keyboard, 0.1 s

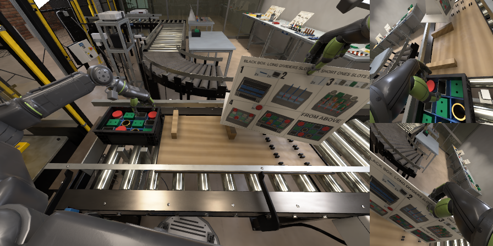R 394 170 388, 1 99 10, 19 -10 98, 0, tips 14 41 124, 24 54 124, 5 52 126, -10 43 56, -22 42 51. L -189 392 445, 1 100 1, -89 1 -46, 40, tips 15 -9 125, 15 -84 126, 7 -43 74, -10 -40 66, -21 -39 60. Base. Head 10 47. Camera 557, 0 73 68, 100 0 0

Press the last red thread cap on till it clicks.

R> a19 f1 w5 q1
